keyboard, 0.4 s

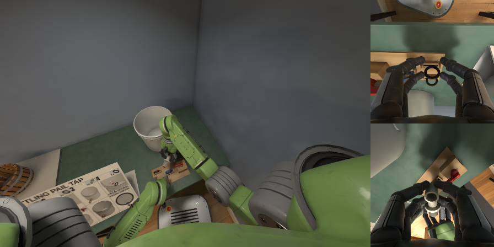R -88 686 258, -8 98 -19, 91 0 -41, 6, tips 18 -12 145, 18 10 145, -18 15 145, -18 -15 145. L -145 775 127, -12 95 28, -92 0 -40, 29, tips 18 23 146, 18 -22 146, -18 -24 147, -18 25 147. Base. Camera 821, 0 81 58, 100 0 0

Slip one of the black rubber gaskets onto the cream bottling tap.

R> x6 L> r48 w1 e12 l1 ring 0 -1 -1
